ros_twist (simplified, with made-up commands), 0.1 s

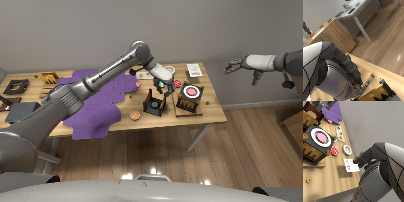R 585 -378 1044, 25 -6 -97, 56 82 9, 104, tips 9 -10 133, 25 112 135, 7 113 135, -11 113 131. L 548 -42 960, -6 -10 -99, 34 93 -11, 15, tips 16 -35 135, 26 -66 135, 7 -66 135, -11 -43 71. Base. Head 3 56. Camera 127 -3 1511, 56 3 -83, 5 -100 0

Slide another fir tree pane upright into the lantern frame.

right_twist: {linear: {x: 0.000, y: 0.006, z: 0.002}, angular: {x: 0.00, y: 0.00, z: 0.00}}
right_gripper: {position: 0.104}
right_thumb: {thumb_x: 0.000, thumb_y: 0.000, thumb_z: 0.000}
right_index: {index_x: 0.000, index_y: 0.000, index_z: 0.000}
right_middle: {middle_x: 0.000, middle_y: 0.000, middle_z: 0.000}
right_ring: {ring_x: 0.000, ring_y: 0.000, ring_z: 0.000}
left_twist: {linear: {x: 0.000, y: 0.005, z: 0.000}, angular: {x: 0.00, y: 0.00, z: 0.00}}
left_gripper: {position: 0.015}
left_thumb: {thumb_x: 0.000, thumb_y: 0.000, thumb_z: 0.000}
left_index: {index_x: 0.000, index_y: 0.000, index_z: 0.000}
left_middle: {middle_x: 0.000, middle_y: 0.000, middle_z: 0.000}
left_ring: {ring_x: 0.000, ring_y: 0.000, ring_z: 0.000}
cmd_vel: {linear: {x: -0.003, y: 0.173}, angular: {z: -0.29}}
head: {pan: 0.00, tilt: 0.00}
